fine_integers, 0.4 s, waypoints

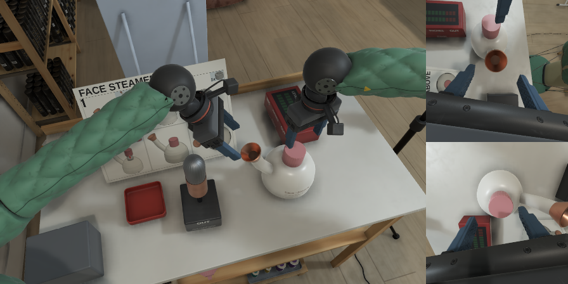R 637 23 217, 0 0 -100, -43 91 0, 74. L 610 197 251, -2 -57 -82, -100 4 0, 76. Base. Camera 204 240 824, 58 1 -82, -3 -100 -3
63685,2293,21693,6837,-30629,38,7400,61042,19744,25118,18268,-19057,5785,7600,0,0,0

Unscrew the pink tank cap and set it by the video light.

63728,3510,18834,2764,-31266,38,7400,61073,19636,25107,18263,-19064,5776,7600,11,-6,-7
